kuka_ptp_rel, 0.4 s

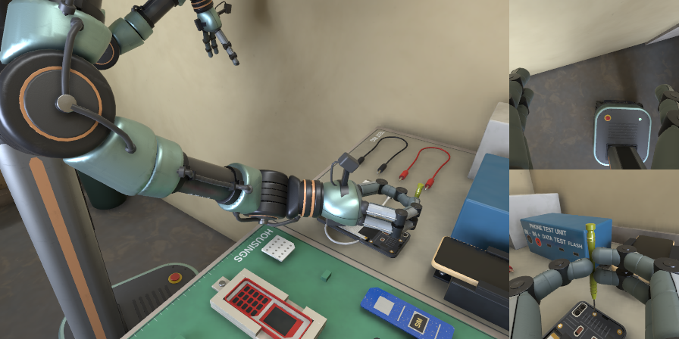R joints -34 23 91 79 47 44, 368 -514 81, 79 -61 -3, -61 -79 2, 0, tips 0 -10 130, 12 6 131, -12 7 131. L joints -4 2 129 1 -103 91, 440 241 161, 37 0 -93, 0 -100 0, 126, tips 0 75 145, 12 -74 147, -12 -74 147. Torso joints 794. Base. Camera -73 -733 398, 47 72 -51, 84 -54 0

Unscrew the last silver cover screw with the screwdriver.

R: PTP_REL {A1 -0.58, A2 0.62, A3 0.94, A4 0.64, A5 -0.19, A6 -0.25}
L: PTP_REL {A1 0.01, A2 -0.11, A3 -0.02, A4 -0.12, A5 0.00, A6 -0.08}
